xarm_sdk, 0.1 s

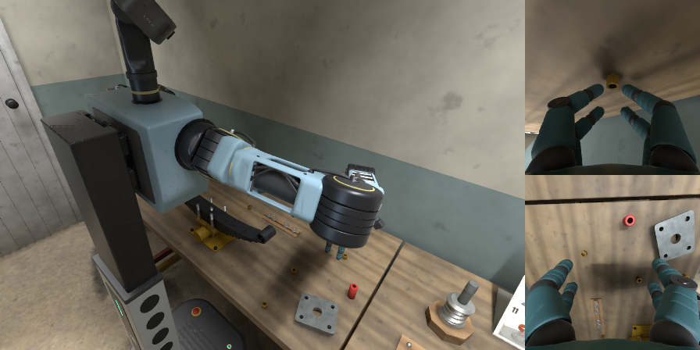R 359 -434 157, 0 0 -100, -100 1 0, 106, tips 18 -61 131, 19 61 131, -19 61 131, -19 -61 131. L 530 142 35, 39 -37 -84, 68 73 -1, 24, tips 18 20 131, 19 -20 131, -19 -20 131, -19 20 131. Base. Camera -245 -627 740, 64 56 -52, 66 -75 2
right.set_servo_cartesian([358.6, -433.7, 156.7, 179.8, -0.2, -90.8])
right.set_gripper_position(805)
right.move_thumb(18.5, -61.0, 131.0)
right.move_index(18.6, 61.0, 131.3)
right.move_middle(-18.6, 60.8, 131.0)
right.move_ring(-18.6, -60.8, 131.0)
left.set_servo_cartesian([529.7, 142.1, 34.6, -179.6, 32.9, 137.1])
left.set_gripper_position(179)
left.move_thumb(18.5, 20.2, 130.9)
left.move_index(18.6, -19.5, 131.0)
left.move_middle(-18.6, -19.8, 131.1)
left.move_ring(-18.6, 19.9, 131.2)
base.move(0.0, 0.0, 0.0)

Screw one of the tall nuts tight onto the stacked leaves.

right.set_servo_cartesian([358.7, -434.0, 156.4, 179.8, -0.2, -90.8])
right.set_gripper_position(808)
right.move_thumb(18.5, -61.4, 130.9)
right.move_index(18.6, 60.7, 131.1)
right.move_middle(-18.6, 61.2, 130.9)
right.move_ring(-18.6, -61.2, 130.7)
left.set_servo_cartesian([530.5, 142.4, 24.8, -179.6, 32.8, 137.9])
left.set_gripper_position(104)
left.move_thumb(18.5, 15.3, 130.9)
left.move_index(18.6, -14.5, 131.0)
left.move_middle(-18.6, -14.8, 131.1)
left.move_ring(-18.6, 15.0, 131.2)
base.move(-0.2, 0.0, 0.0)
